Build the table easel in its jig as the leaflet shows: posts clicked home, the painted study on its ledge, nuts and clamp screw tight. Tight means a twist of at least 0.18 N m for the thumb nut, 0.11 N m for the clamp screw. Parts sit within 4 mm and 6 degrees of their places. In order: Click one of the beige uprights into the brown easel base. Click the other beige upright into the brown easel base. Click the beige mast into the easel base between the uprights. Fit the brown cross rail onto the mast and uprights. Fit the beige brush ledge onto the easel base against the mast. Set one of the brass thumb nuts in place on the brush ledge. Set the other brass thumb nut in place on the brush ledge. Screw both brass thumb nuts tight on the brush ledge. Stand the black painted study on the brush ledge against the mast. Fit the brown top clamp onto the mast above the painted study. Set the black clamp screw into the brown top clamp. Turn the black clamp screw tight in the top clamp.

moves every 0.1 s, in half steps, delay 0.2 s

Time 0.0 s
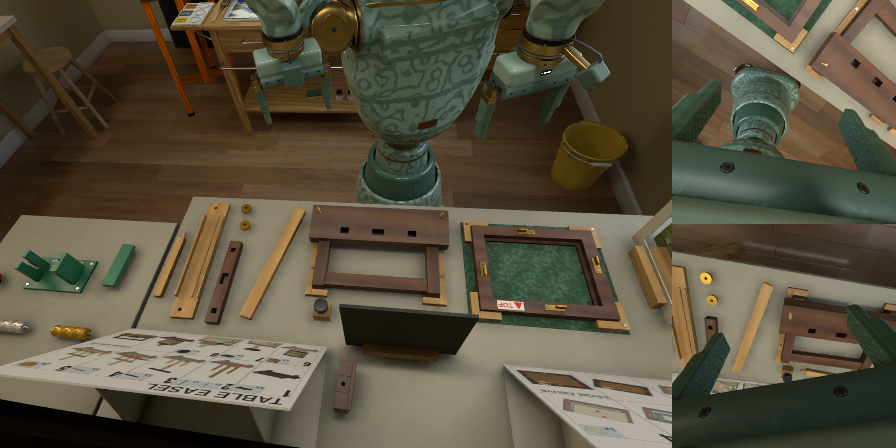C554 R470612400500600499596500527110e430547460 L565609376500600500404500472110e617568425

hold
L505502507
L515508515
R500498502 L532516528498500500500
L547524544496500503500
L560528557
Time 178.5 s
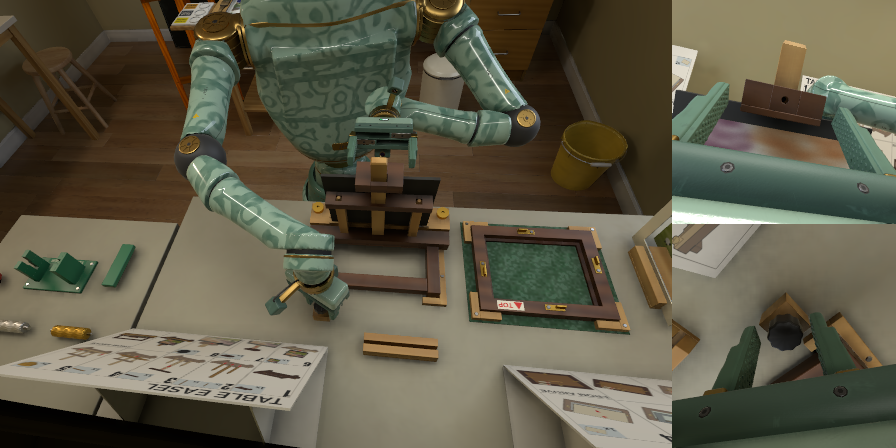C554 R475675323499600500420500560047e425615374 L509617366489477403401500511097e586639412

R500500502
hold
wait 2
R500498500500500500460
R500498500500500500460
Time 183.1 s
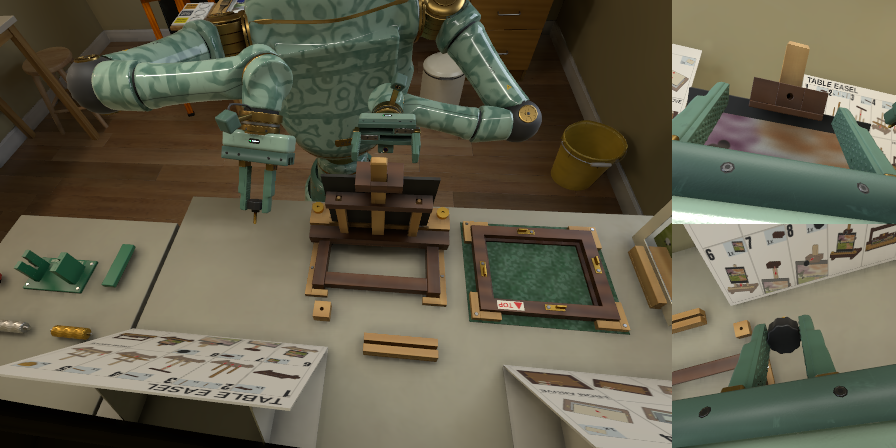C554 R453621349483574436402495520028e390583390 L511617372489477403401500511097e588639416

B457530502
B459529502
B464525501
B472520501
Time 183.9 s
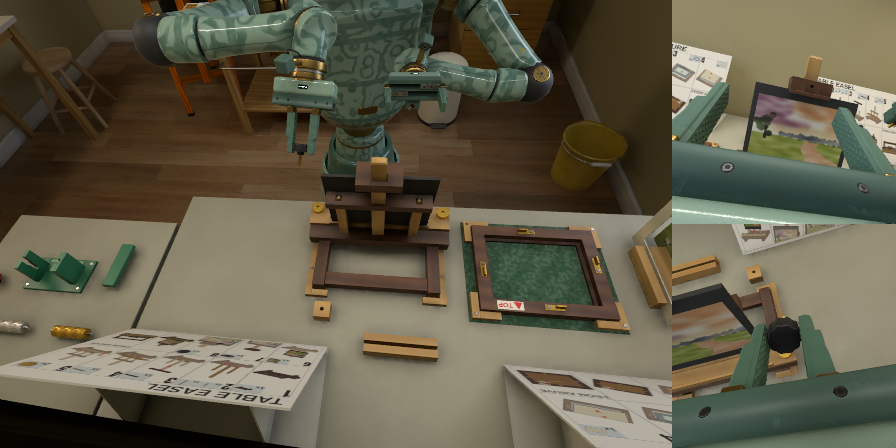C554 R470620379483574435402494519028e407583420 L528616403490477403401500510097e604639449

hold
hold
hold
hold
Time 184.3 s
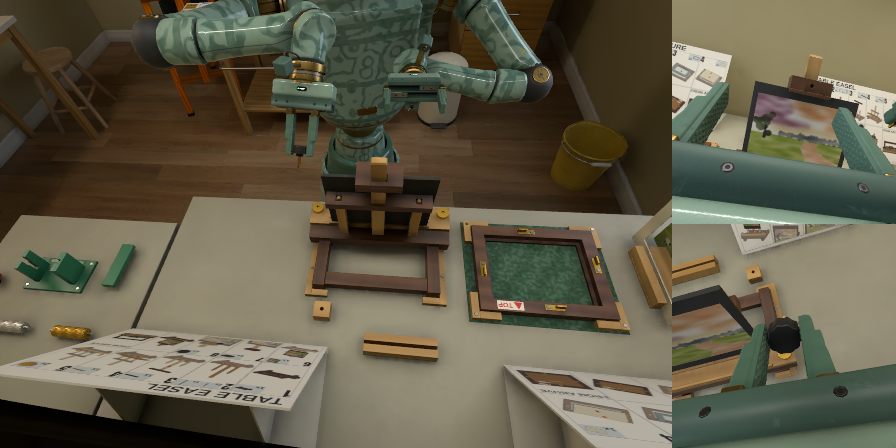C554 R469621379483574435402495519028e407583420 L528617402490477403401500510097e604639449

hold
hold
L503512493508500500500
L506530480521500502500
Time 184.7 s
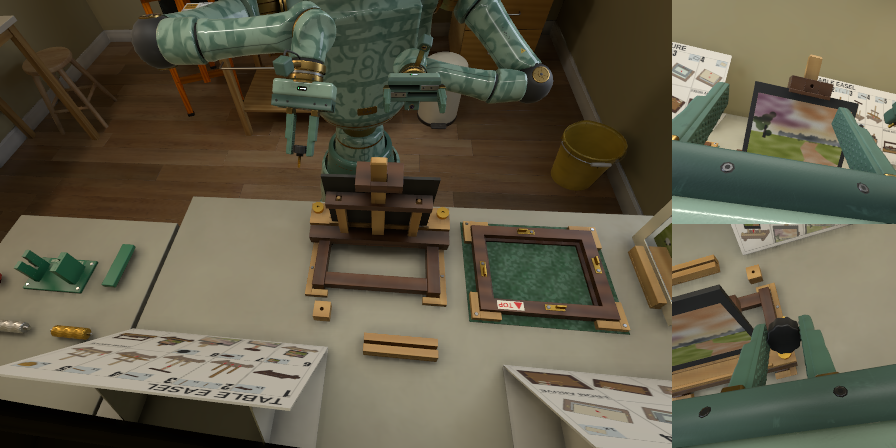C554 R469621379483574435402495519028e407583420 L528617402490477403401500510097e604639449

L514558467546500505500e508506511
L523580463567498507500e511506512
L529590474581498506500e510504510
L534590495589496505500e507500505
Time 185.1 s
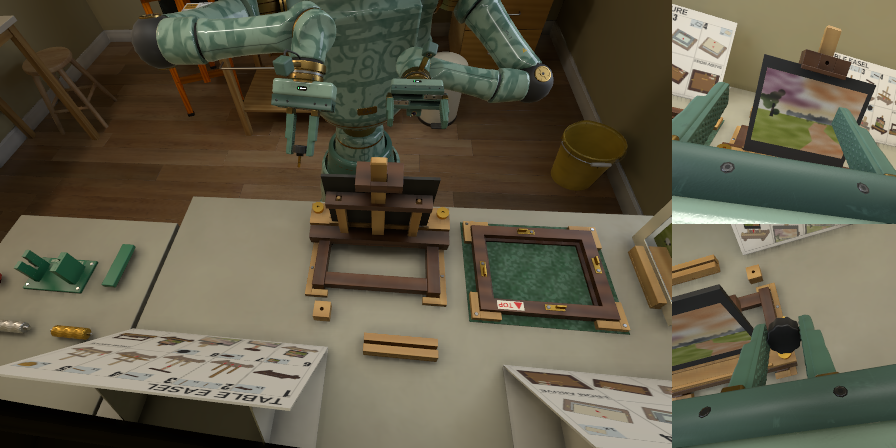C554 R469621379483574435402495519028e407583420 L530625397491499400401495509097e605640450

L536584519595496504500e504492497
L541574541596496501500e508474490
L541564561596496499500e519448482
L543556573595494495500
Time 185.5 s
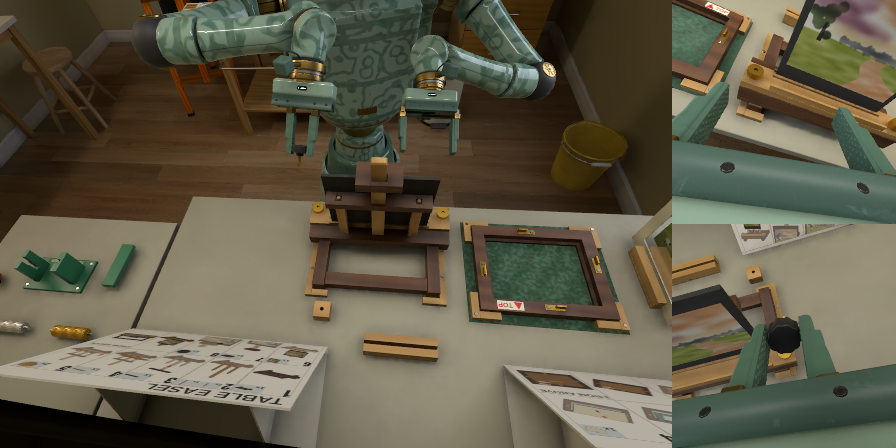C554 R469621379483574435402495519028e407583420 L537643397492558419401488501097e607640451

L546548585596492493500
L544538589592492492500
L535524575570492494500
L522512549546494495500
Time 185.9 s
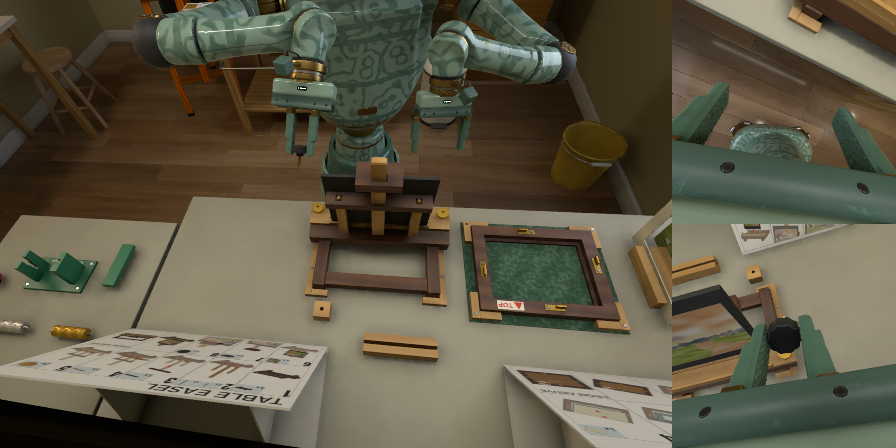C554 R469621379483574435402495519028e407583420 L547655415497598479401495489097e614623448

L511506524524498497500e502488498
L504502509510500498500e498500498
hold
hold
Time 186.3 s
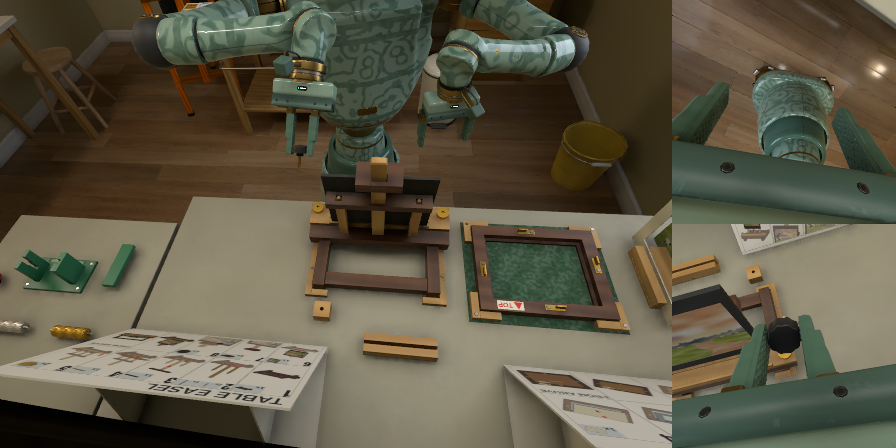C554 R469621379483574435402495519028e407583420 L550657421499600500401499486097e615619448

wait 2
L498500500
L498502500
hold
L500500502
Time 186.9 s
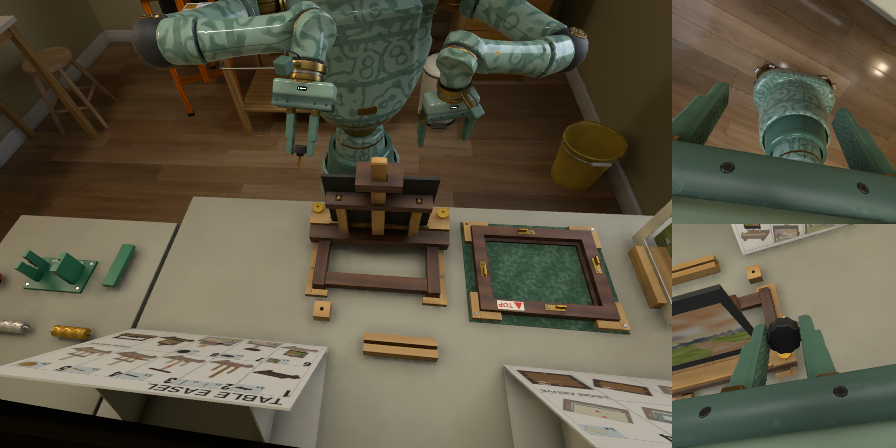C554 R469621379483574435402495519028e407583420 L550657421500600500401500486097e615619448

hold
hold
B498502500
B491510500
B483519500
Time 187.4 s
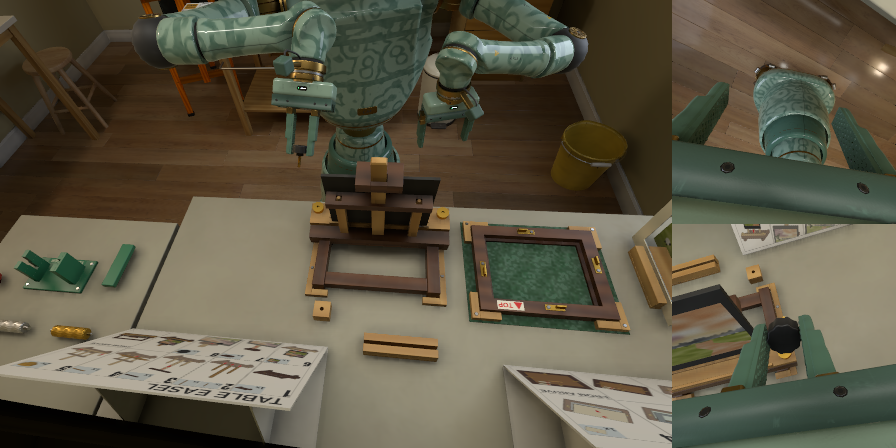C554 R469621379483574435402495519028e407583421 L550657421500600500401500486097e615619448

B476527501
B473529501
B475527500
B482520500
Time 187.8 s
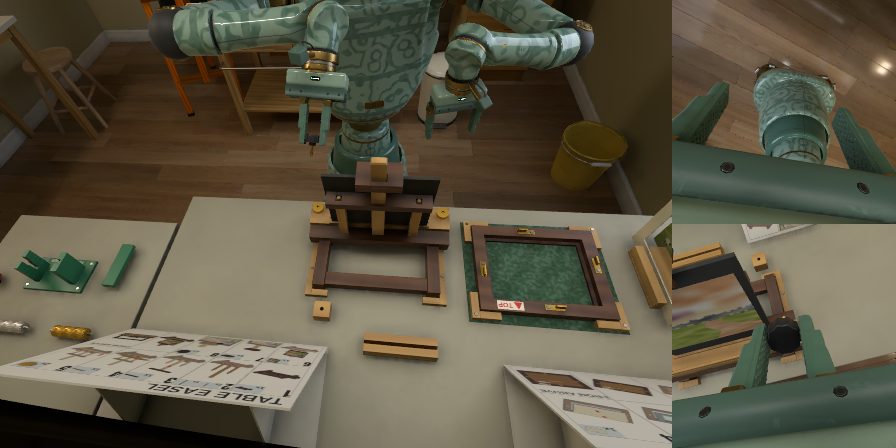C554 R477621387483574435402495519028e413583427 L557657430500600500401500486097e620619455

B491511500
hold
hold
hold
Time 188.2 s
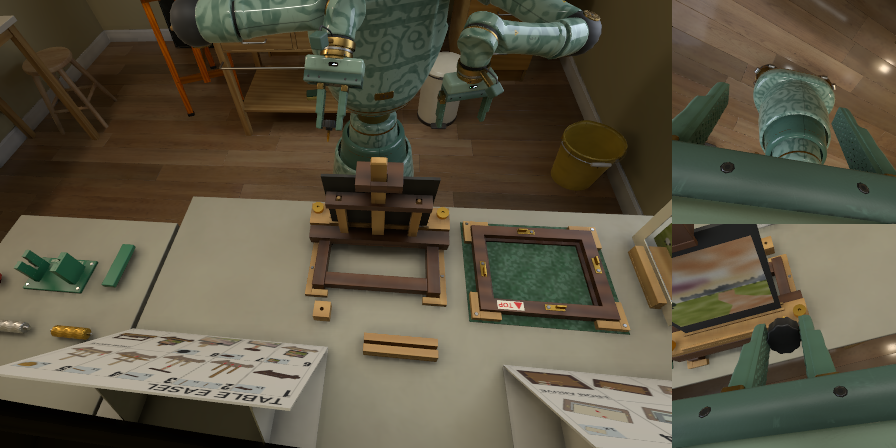C554 R483620395483574435402494519028e421583436 L564657437500600500401500486097e628619464

hold
hold
hold
hold
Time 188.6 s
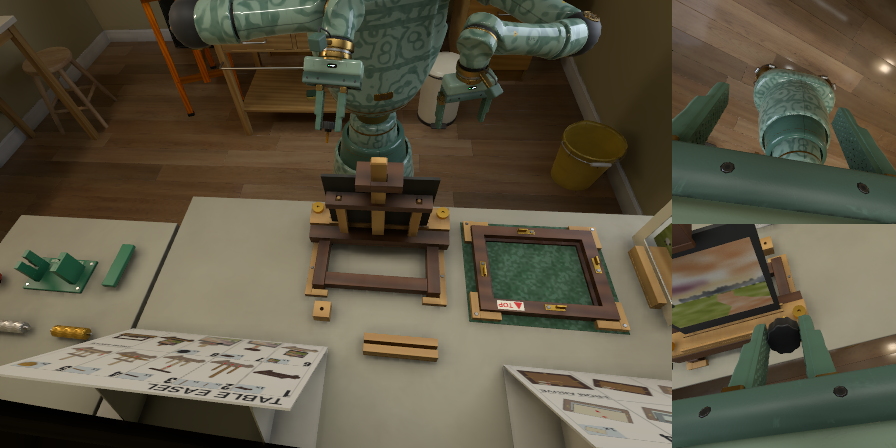C554 R483620395483574435402495519028e420583436 L563657437500600500401500486097e628619464

hold
hold
R513496491492498500500
R531492480480494502500
R558488462462490504500
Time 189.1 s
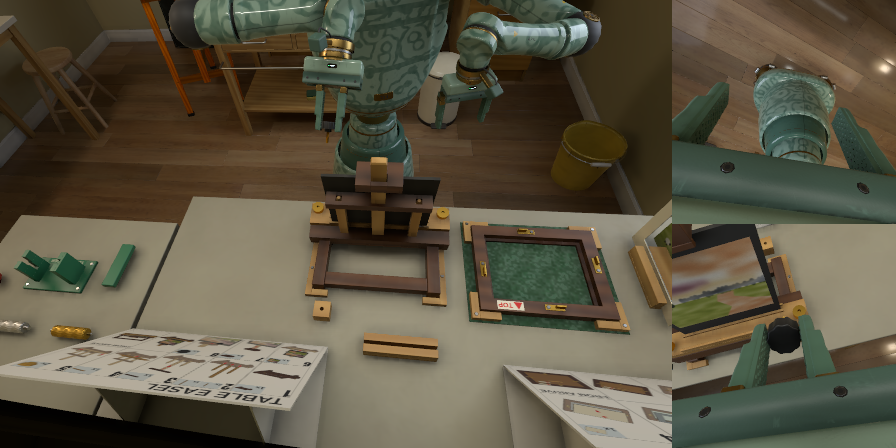C554 R483621395483574435402495519028e420583436 L563657437500600500401500486097e628619464

R579482447445488503500
R591478443435488501500
R589476445433490501500
R574480461445494501500
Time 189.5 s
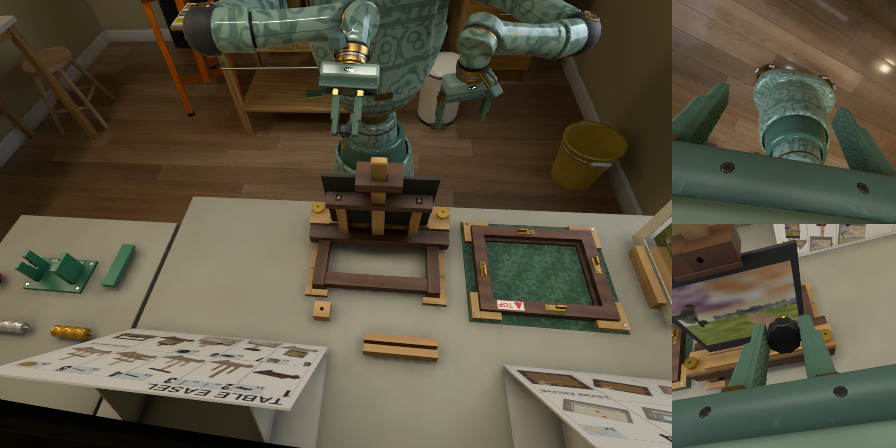C554 R493618387485556418401496515028e429586431 L563657437500600500401500486097e628619464

R550484476461496500500
R524490489478498500500
R507496496
hold
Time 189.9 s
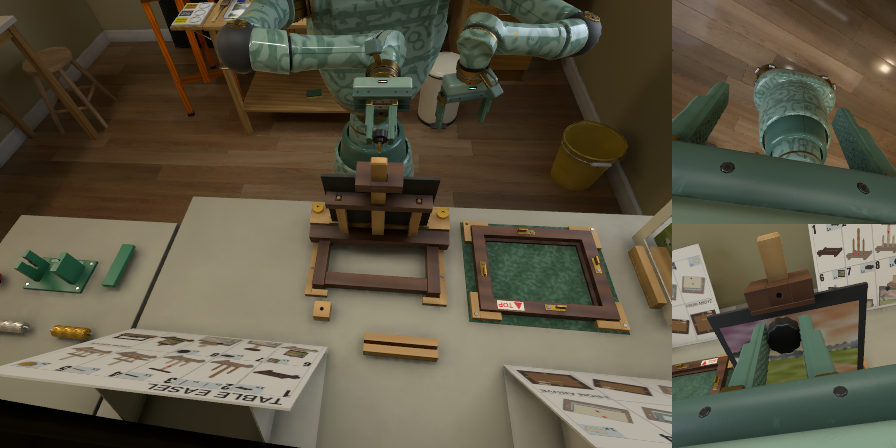C554 R508615378488521403401500512028e443592426 L563657437500600500401500486097e628619464

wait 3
R498498500
R498498498
hold
hold
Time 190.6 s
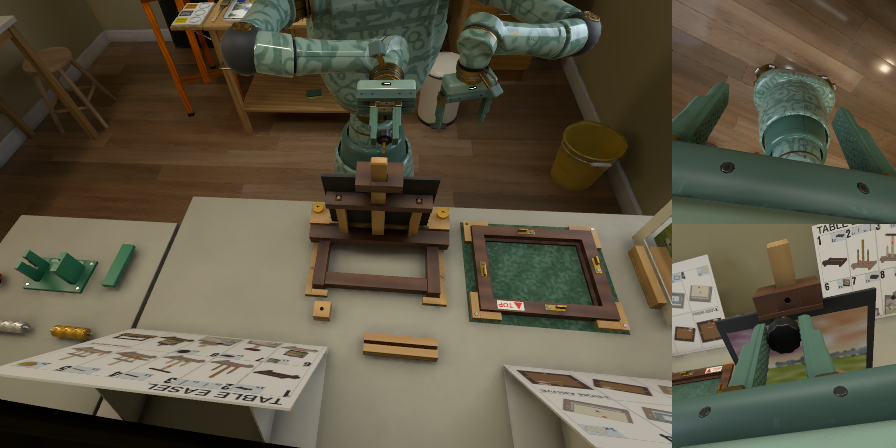C554 R509614377489517402401500512028e444593426 L563657437500600500401500486097e628619464

hold
R496498493500502500500
R495496483
R493496475502502500500
R493498473502502500500
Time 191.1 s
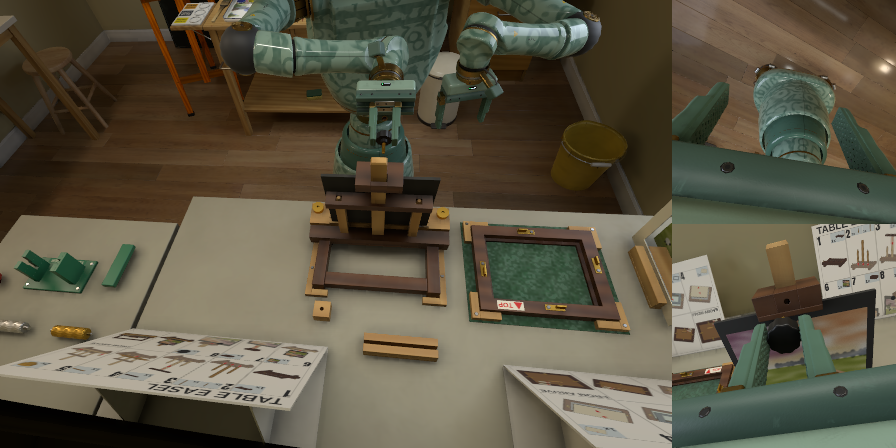C554 R508614376488517402401500512028e444592426 L563657437500600500401500486097e628619464

R493498477
R495500485
hold
hold
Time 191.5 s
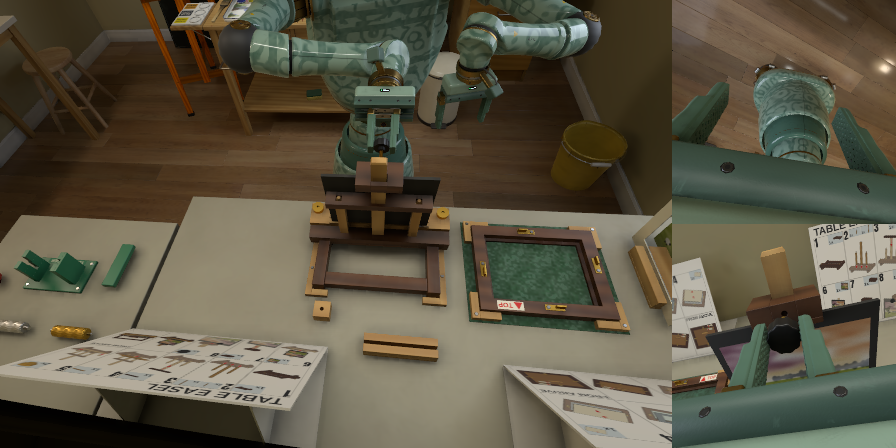C554 R507614371487518403401500514028e443592426 L563657437500600500401500486097e628619464

hold
hold
hold
R500500502
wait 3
R500498500
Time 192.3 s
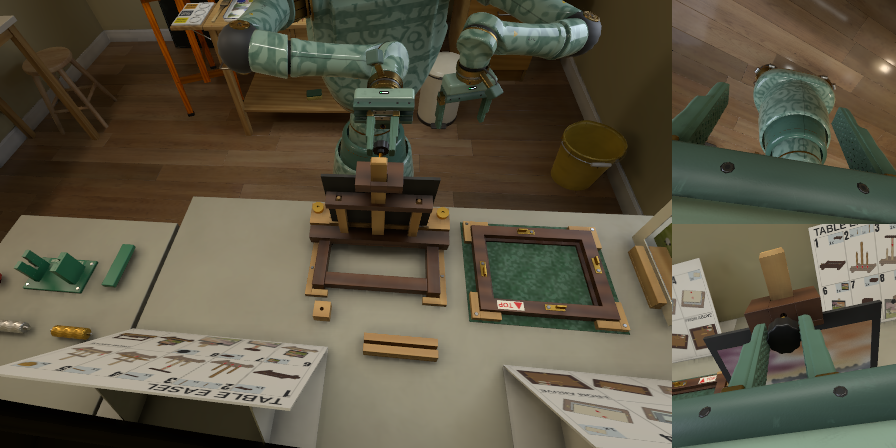C554 R506614370487518403401500513028e443592426 L563657437500600500401500486097e628619464

R499500496
R498500492498502502500
R498500490
R498500490500500500500
R498502490
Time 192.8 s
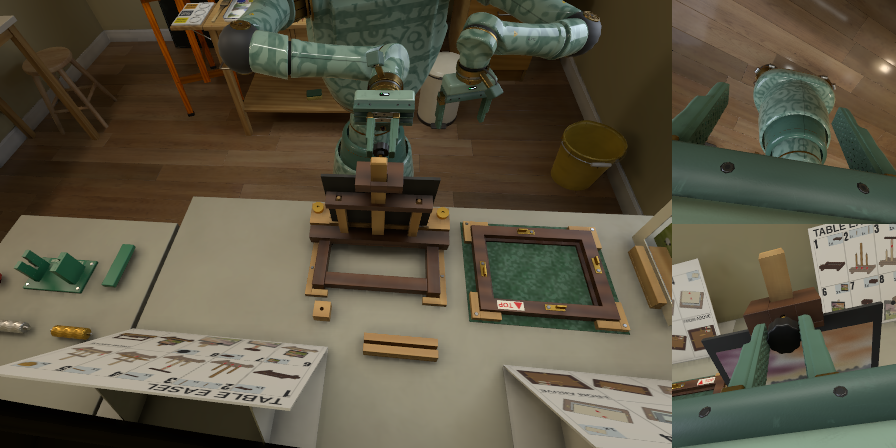C554 R506614369486517403401499514028e443592426 L563657437500600500401500486097e628619464

R498502490
R498502490
R500500490
R498500488
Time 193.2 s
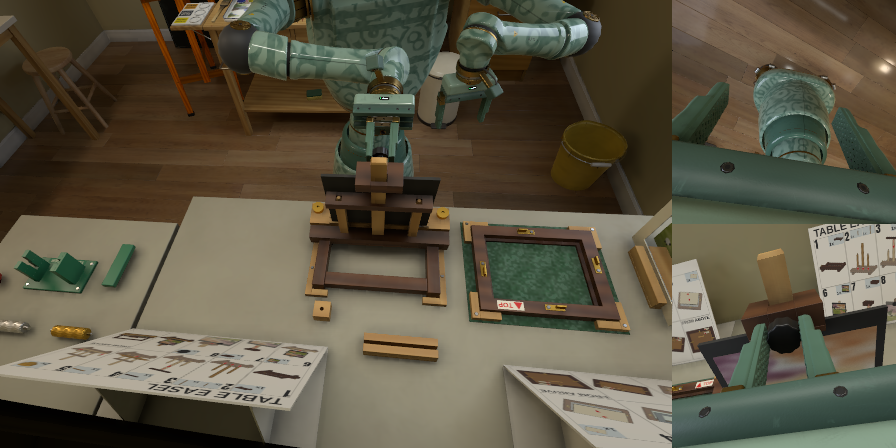C554 R506615366486518403401499514028e443592426 L563657437500600500401500486097e628619464

R498500488
R498502490
R500498502
hold
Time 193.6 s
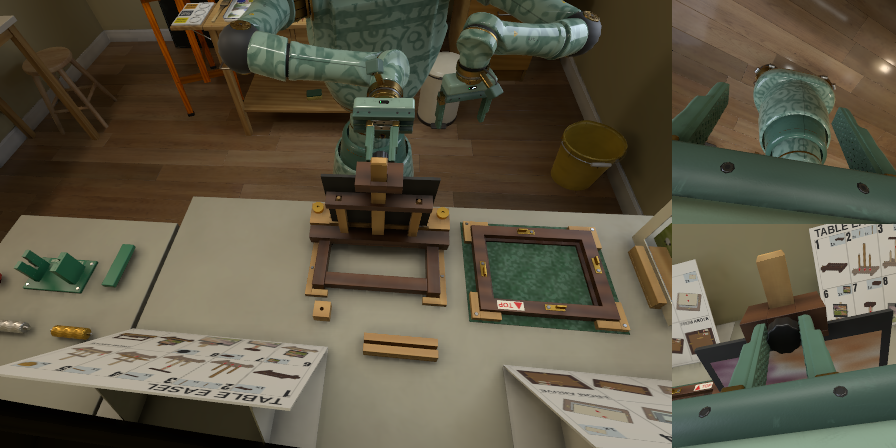C554 R506615364486518403401499514028e443592426 L563657437500600500401500486097e628619464

R500500500
hold
hold
hold
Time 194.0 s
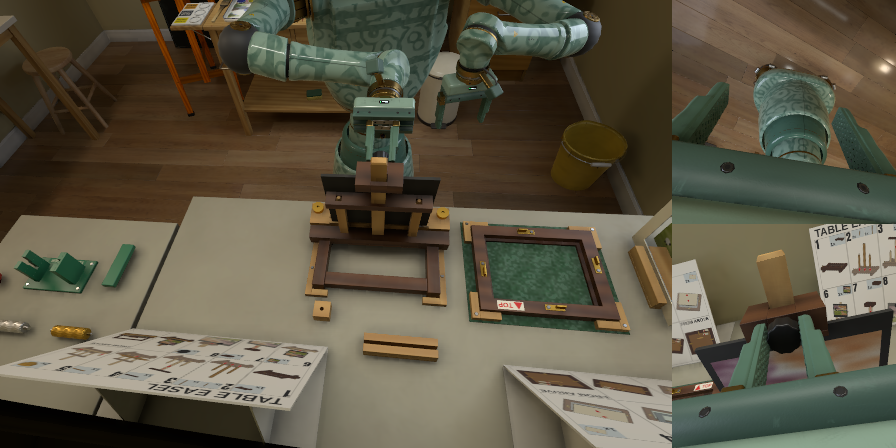C554 R506615364486518403401499514028e443592426 L563657437500600500401500486097e628619464

R500500500494506460504
R500498502490514420500
R500498500488518400500e493550497
R500498500488518400500
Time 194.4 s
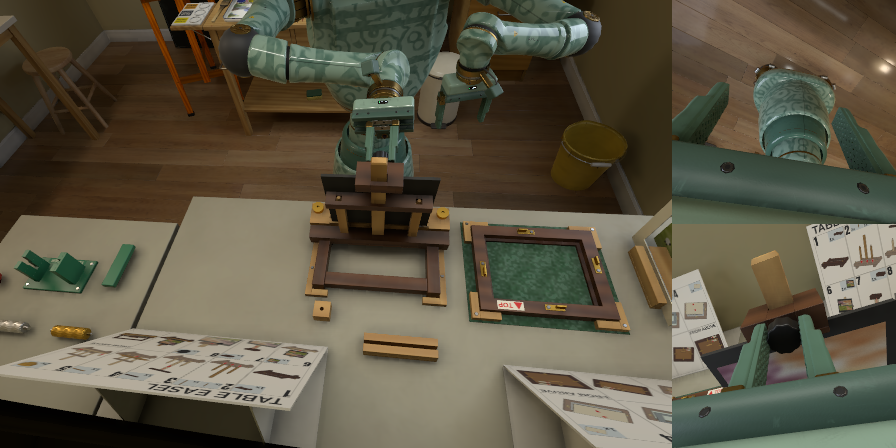C554 R506615364486517402403518517028e443594426 L563657437500600500401500486097e628619464

R500498502486518401500
R500498502486516401500e498552502
R500496502486516401500
R500496502488516400500
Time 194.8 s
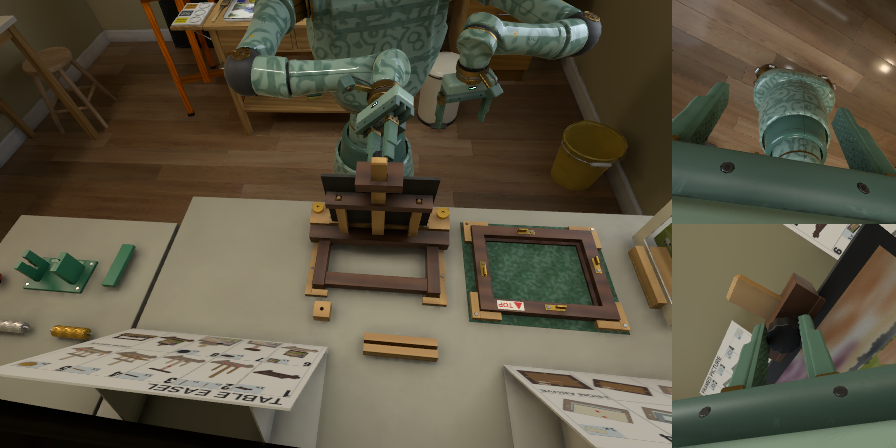C554 R506615364486518403441578523028e442605426 L563657437500600500401500486097e628619464

R502498502488518398500e507554507
R502498502486518401500
R500496502486518401500
R500498502486516401500e513554514
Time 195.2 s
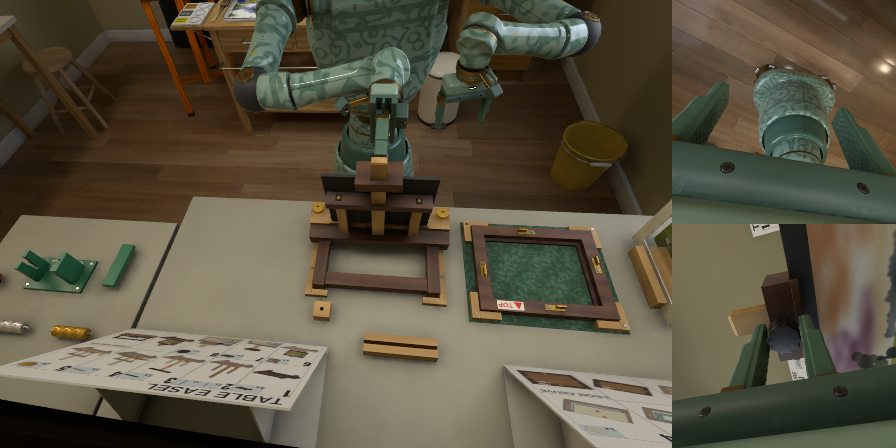C554 R506615364486518403519597515028e444619427 L563657437500600500401500486097e628619464

R500498502486516401500
R500496502489514414511e515542513
R500498502497502486500
R500498502507488564500
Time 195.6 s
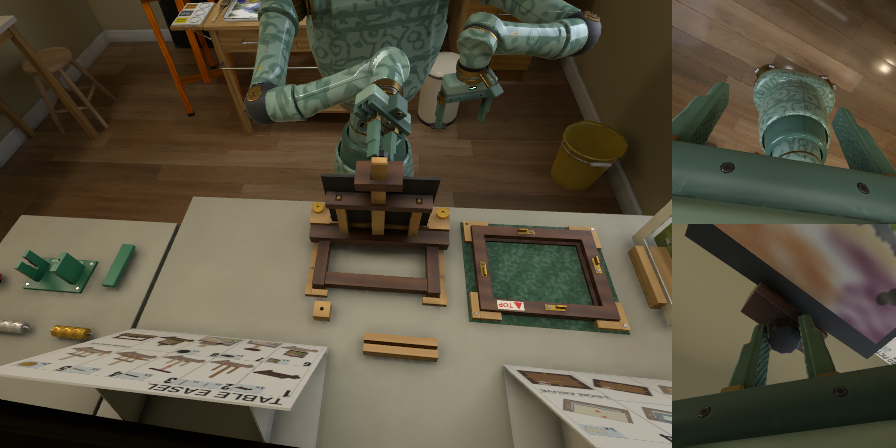C554 R506615364486518403573569502028e446628429 L563657437500600500401500486097e628619464

R500500500513482606500e478438482
R500500500515480613500
R500500500515480615500
R500500502515480615500e490434490
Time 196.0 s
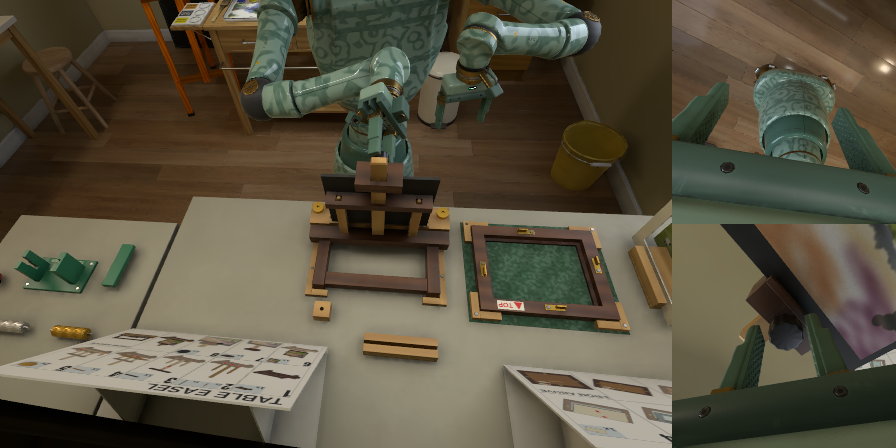C554 R506615364486517402537592511039e445624428 L563657437500600500401500486097e628619464

R498500502515480613500
R498500500515480613500e495432495
R500502500515480613500
R500500500515480615500
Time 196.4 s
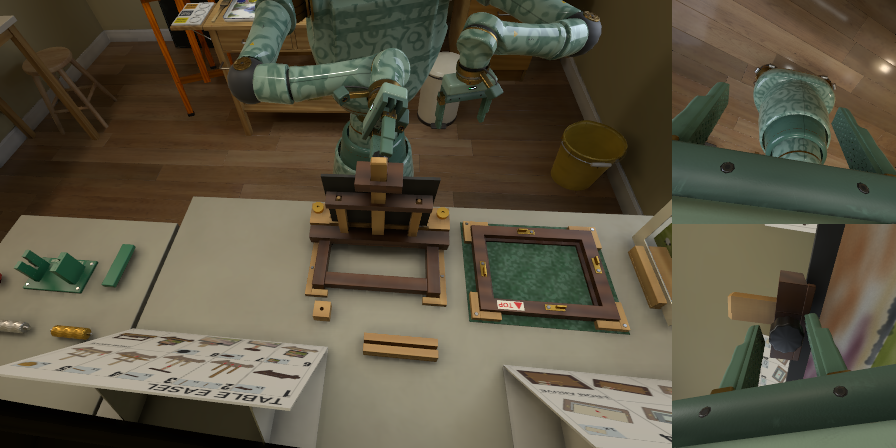C554 R506615364486517402448582522039e442607426 L563657437500600500401500486097e628619464

R500500502515480613500e504440501
R500500502515480613500
R500500502515480613500
R498500502515480613500e516440507
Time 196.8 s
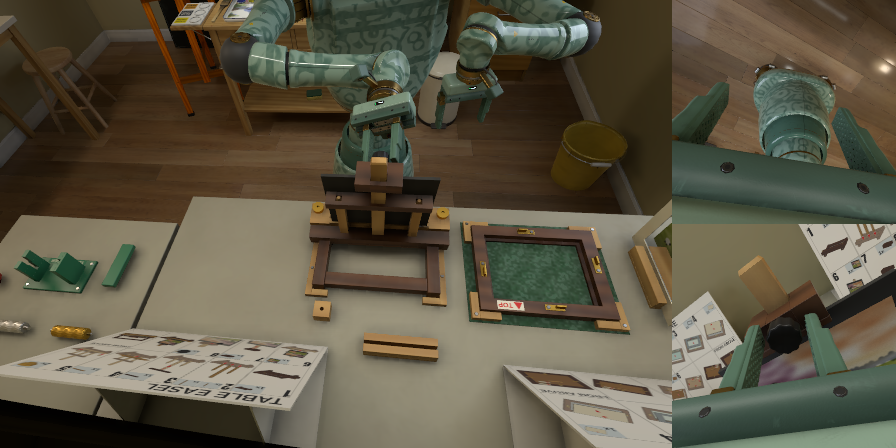C554 R506615364486517402405525518039e443597426 L563657437500600500401500486097e628619464

R498498502515480613500
R500498502515480615500
R500502500515480613500
R500500500512482600484
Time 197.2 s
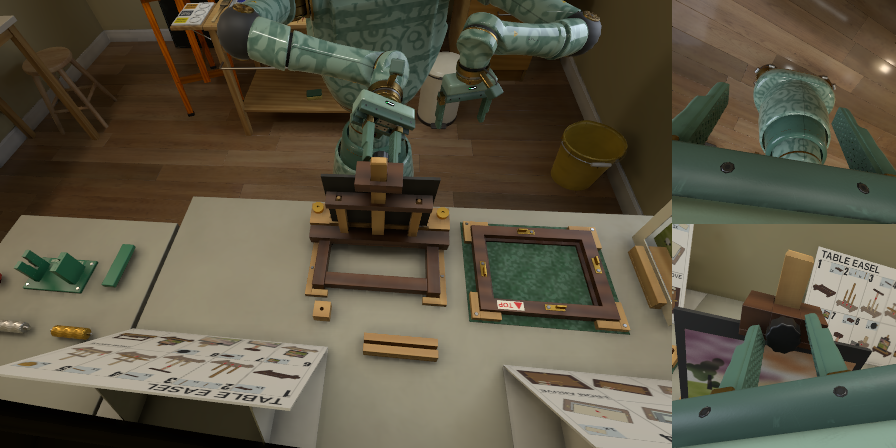C554 R506615364486517403416446502039e445585427 L563657437500600500401500486097e628619464

R498498502503496524500
R500498502494510440500
R500498500489518392500e484542491
R500498502485520385500
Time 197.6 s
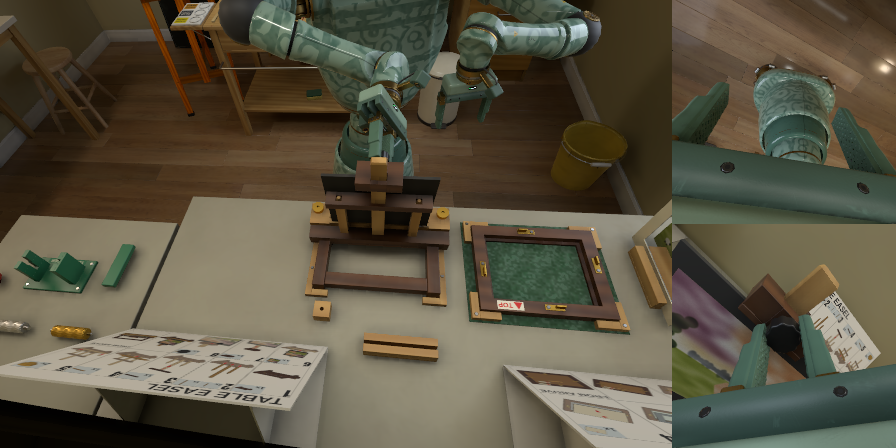C554 R506615364486517402444417493028e448579428 L563657437500600500401500486097e628619464

R500498502485520385494
R500498502485520385500
R500498502485520387500e491554494
R500498502485520387500
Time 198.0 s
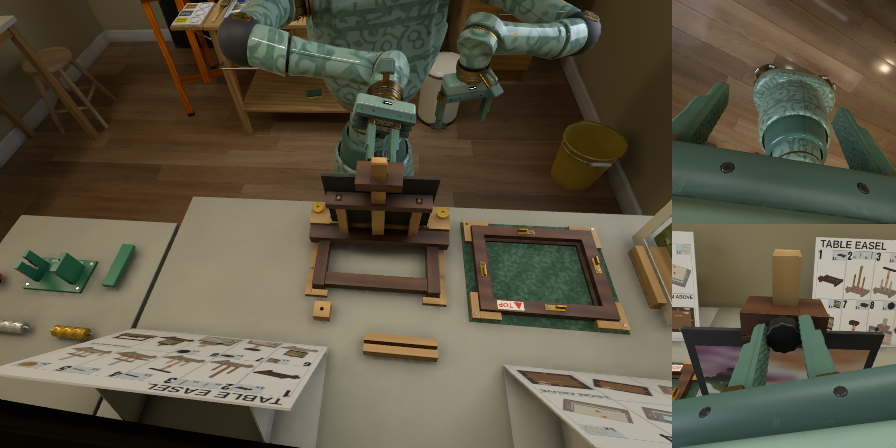C554 R506615364487518403402484511028e444589427 L563657437500600500401500486097e628619464

R500498502485520387500
R498496502485522385500e500558500
R500496502485520385500
R500496502485520387500
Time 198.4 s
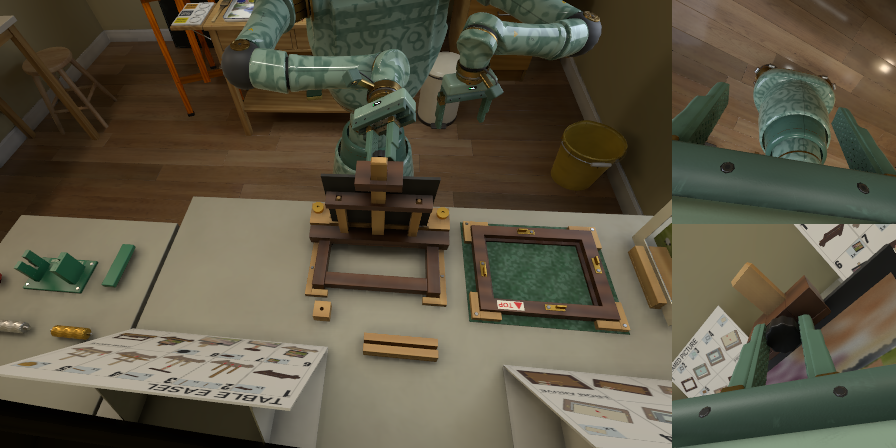C554 R506615364486518402424562522028e442601426 L563657437500600500401500486097e628619464

R500498502485520387500e505562505
R500498502485520387500
R500498502485520385500e510562510
R498498502487518393500
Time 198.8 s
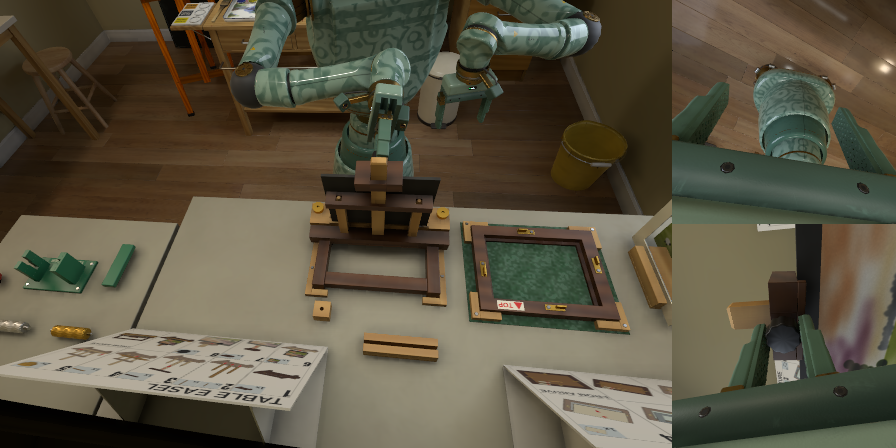C554 R506615364486517403507598517028e443617427 L563657437500600500401500486097e628619464

R498498502492512430500
hold
hold
R500498502498500500500
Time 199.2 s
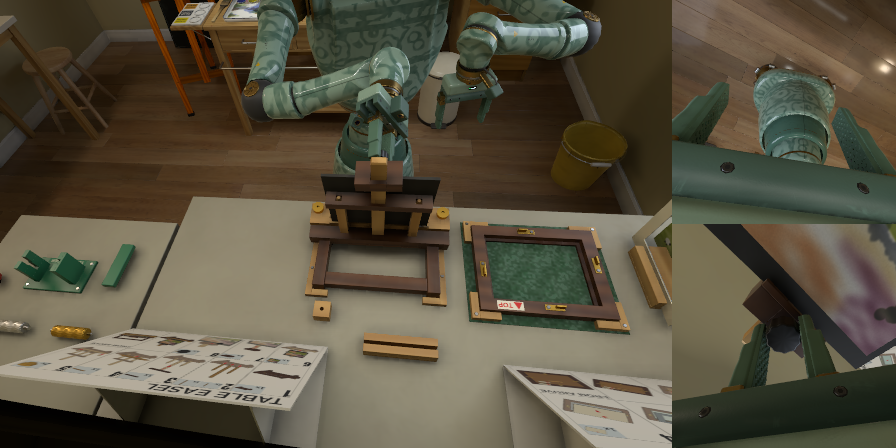C554 R506615364486518403555583508028e445625429 L563657437500600500401500486097e628619464

hold
hold
R500498502495508454500e507520505
R500498502491514424511
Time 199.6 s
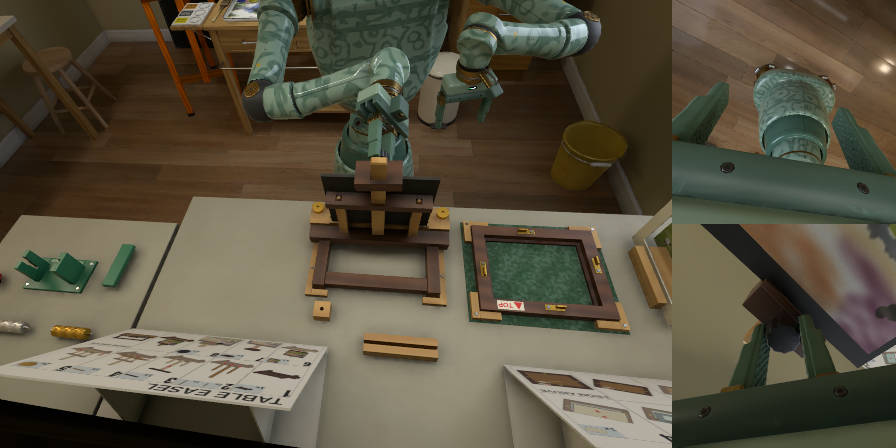C554 R506615364486517402556583507028e445625429 L563657437500600500401500486097e628619464

R500498502498504478500
R500500502506488560500e486466491
R498498502511480606500
R498500502515480615500e481432485
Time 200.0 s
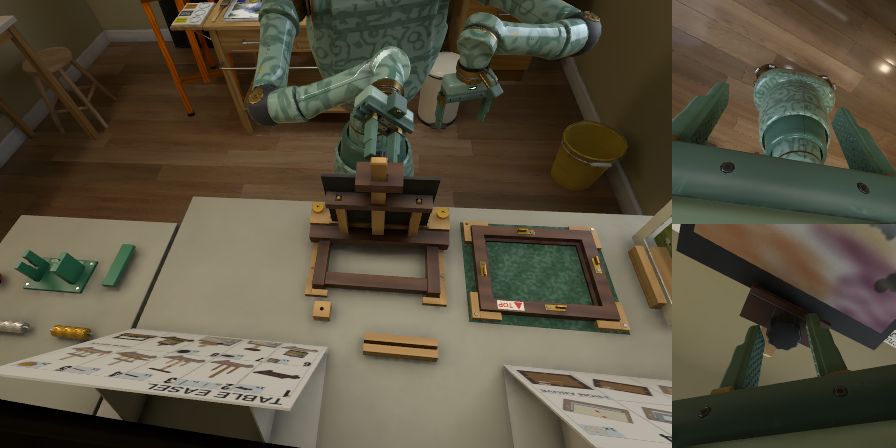C554 R506615364486517402564577505039e446626429 L563657437500600500401500486097e628619464

R500500500515482615500
R500500500515480615500
R500502500515480615500e495434493
R498500502515480613500
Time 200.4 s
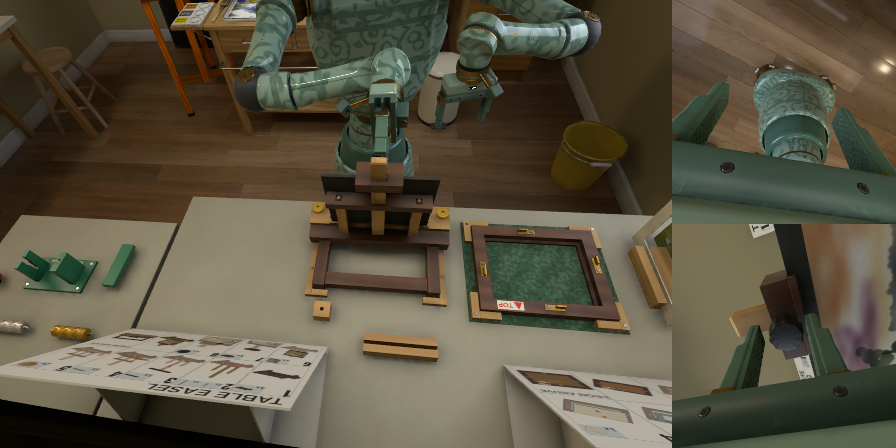C554 R506615364486517402496598518039e443616427 L563657437500600500401500486097e628619464

R500500502515480613500
R500500502515480613500e506436499
R500500500515480613500
R498498502515480613500
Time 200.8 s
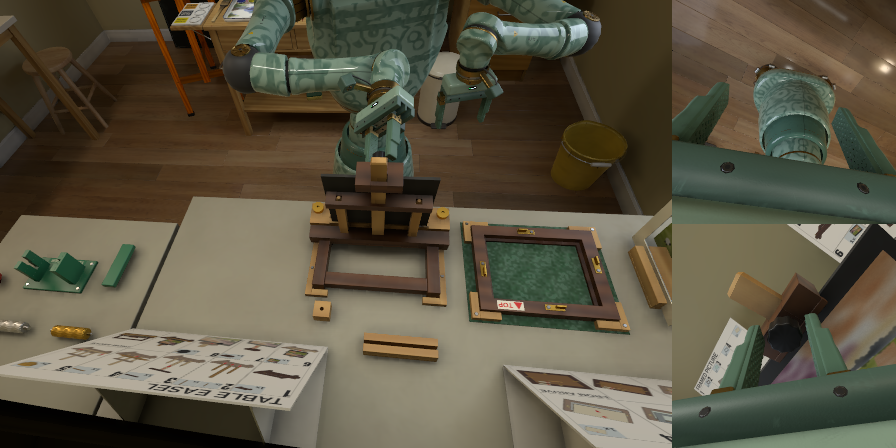C554 R506615364486517402424561522039e442603426 L563657437500600500401500486097e628619464

R498500502515480613500
R500500502515480613500
R500500500515480613500e520440508
R500500500515480615500
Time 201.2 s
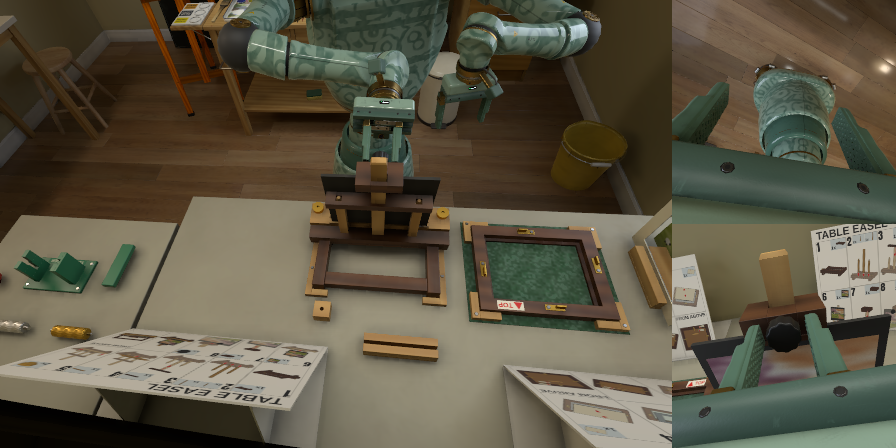C554 R506615364486517402402484511039e443591426 L563657437500600500401500486097e628619464

R498498500515480615500
R498498502514482599484
R498498502502496522500
R500500502492512438500
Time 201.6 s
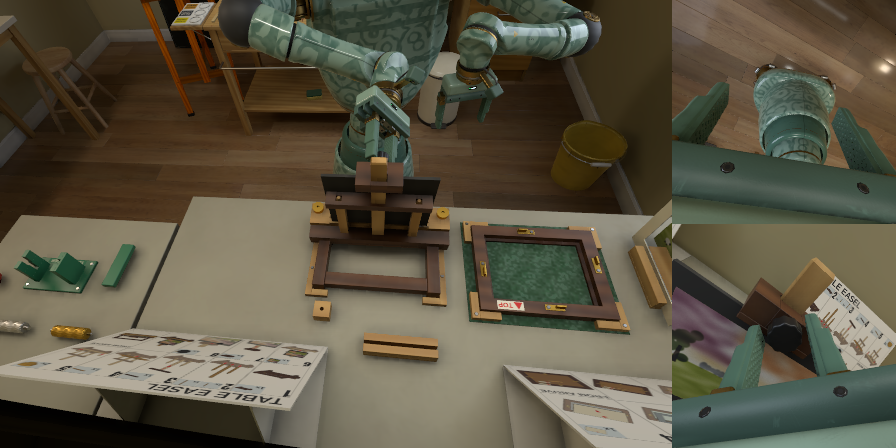C554 R506615364486517402444417493038e447580428 L563657437500600500401500486097e628619464

R500500502487518394500
R500498500487520386494e486546491
R500498502487520384500
R502496502485520385500
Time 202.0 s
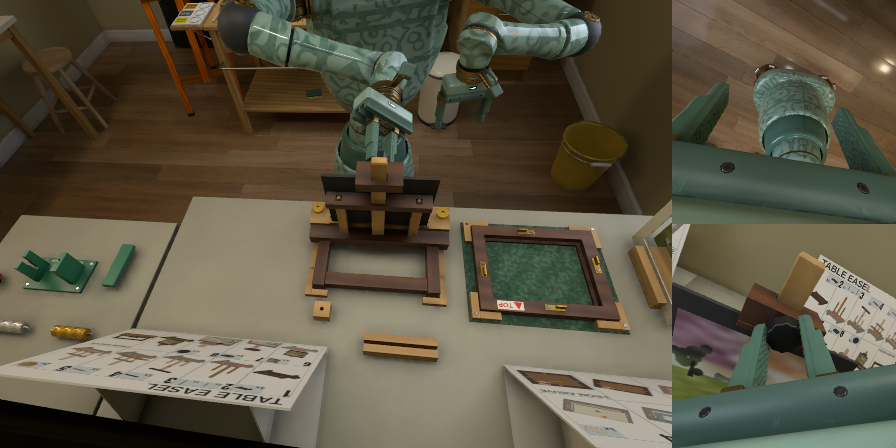C554 R506615364486517402416445502028e446583427 L563657437500600500401500486097e628619464

R502498502483520385500
R500498500485520385500e491556496
R500498502485520385500
R500496502485520387500
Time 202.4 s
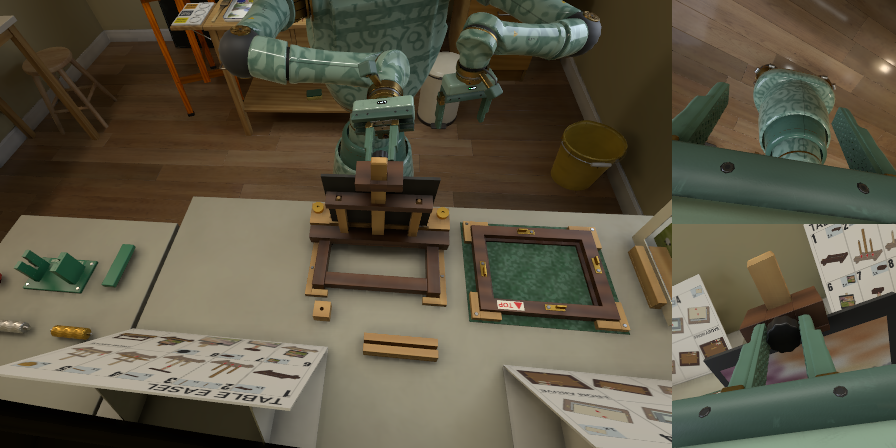C554 R506615364486518403408535519028e443597426 L563657437500600500401500486097e628619464

R500498502485520387500e498558502
R500498502485520387500
R500498502485520385500
R500498502485520385500e507564507
